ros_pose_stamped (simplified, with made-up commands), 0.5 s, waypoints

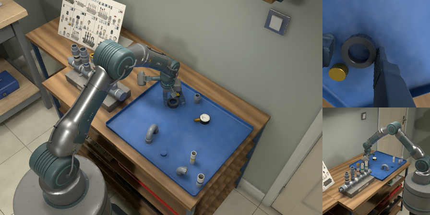R 647 7 18, 0 0 -100, -69 72 0, 69. Base. Camera -138 -607 1209, 48 40 -78, 65 -76 1
pose: {position: {x: 0.6473, y: 0.0073, z: 0.0182}, orientation: {x: -0.372, y: 0.928, z: -0.001, w: 0.001}}
gripper: {position: 0.0688}
base: {forward: 0.0000, left: 0.0000, turn_left: 0.000}

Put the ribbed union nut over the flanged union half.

pose: {position: {x: 0.6471, y: 0.0067, z: 0.0185}, orientation: {x: -0.372, y: 0.928, z: 0.001, w: 0.001}}
gripper: {position: 0.0451}
base: {forward: 0.0000, left: 0.0003, turn_left: 0.000}
